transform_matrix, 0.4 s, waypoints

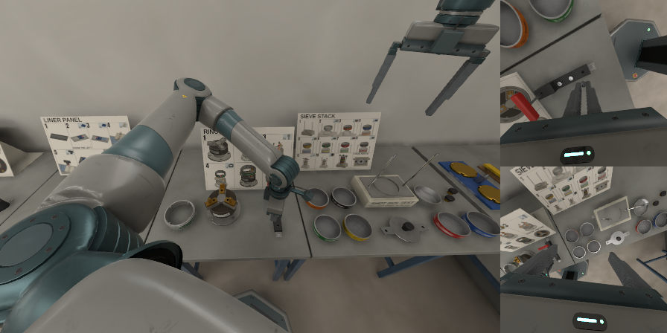R 704 -97 473, 0 0 -100, 0 -100 0, 128. L 438 111 85, 1 0 -100, -97 -23 -1, 12. Base. Camera 127 40 681, 60 34 -72, 49 -87 0
right matrix: 1.000 0.001 -0.003 0.704 0.001 -1.000 -0.001 -0.097 -0.003 0.001 -1.000 0.473; gripper: 0.128
left matrix: 0.225 -0.974 0.012 0.438 -0.974 -0.225 -0.002 0.111 0.005 -0.011 -1.000 0.085; gripper: 0.012
base: 0.000 0.000 0.000

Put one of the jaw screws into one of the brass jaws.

right matrix: 1.000 0.001 -0.001 0.704 0.001 -1.000 -0.001 -0.096 -0.001 0.001 -1.000 0.473
left matrix: 0.097 -0.995 0.005 0.412 -0.995 -0.097 0.000 0.239 0.000 -0.005 -1.000 0.206; gripper: 0.000
